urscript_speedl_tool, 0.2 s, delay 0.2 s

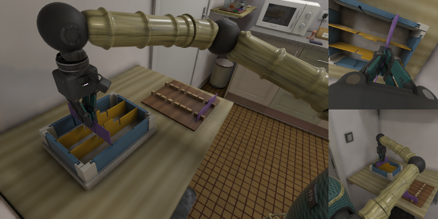R -179 344 363, 1 100 1, -59 1 -81, 3. Camera 471, 6 63 77, 100 -10 0

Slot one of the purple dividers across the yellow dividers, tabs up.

speedl(in_tool([0.000, 0.000, 0.000, 0.00, 0.00, 0.00]), a=5)
rq_move(255)
